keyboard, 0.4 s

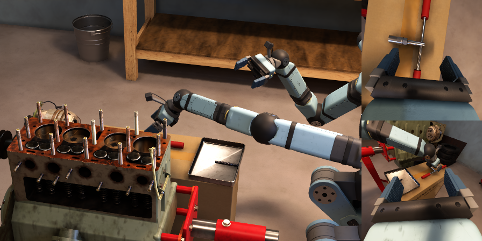R 267 1117 1990, -80 7 -60, -59 -33 74, 94. L -85 1282 1884, -66 74 13, 20 0 98, 94. Camera 2032, 1 56 83, 100 -2 0

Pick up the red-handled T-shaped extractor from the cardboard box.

L> a3 f2 s1
